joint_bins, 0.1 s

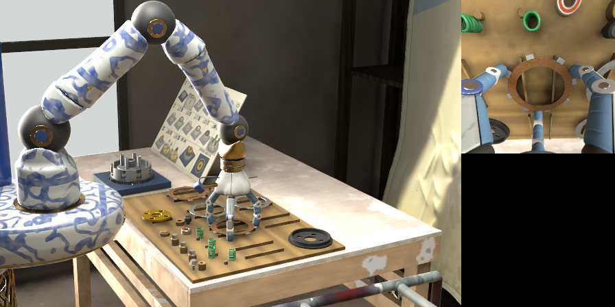R joints 5 40 13 110 -16 30 -55, 497 38 23, 1 0 -100, 29 96 1, 113, tips 0 -64 147, 56 32 147, -56 32 147. Torso joints 531. Base. Camera 144 -1590 708, 20 94 -29, 98 -21 1

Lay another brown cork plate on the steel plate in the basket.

128 128 128 128 128 128 128 170 128 128 129 126 127 129 131 127 129 128 128 128 128
